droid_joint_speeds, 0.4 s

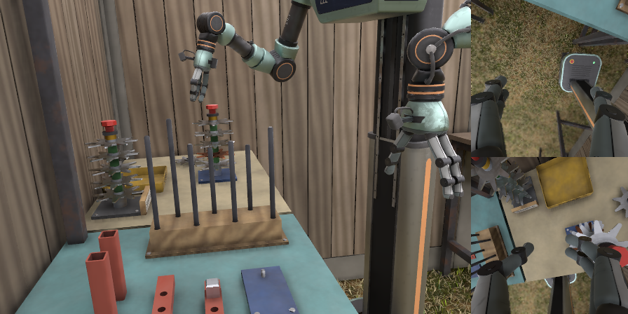R joints 2 26 124 26 -105 133, 453 -312 314, 29 0 -96, -46 -88 -14, 49, tips 0 -34 145, 12 33 146, -12 33 146. L joints -53 69 131 39 -62 134, 203 363 188, 0 0 -100, 0 -100 0, 126, tips 0 75 145, 12 -74 147, -12 -74 147. Torso joints 932. Base. Camera 755 866 422, -33 -91 -25, -93 36 -5

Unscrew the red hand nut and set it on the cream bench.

[-0.18, 0.75, 0.00, 0.75, 0.13, 0.36, 0.61, 0.000, 0.000, 0.000, 0.000, 0.000, 0.000, 0.000, 0.000, 0.000, 0.00, 0.00, 0.00, 0.00, 0.00, 0.00, 0.00, 0.000, 0.000, 0.000, 0.000, 0.000, 0.000, 0.000, 0.000, 0.000, 0.000, 0.000, 0.000, 0.000]
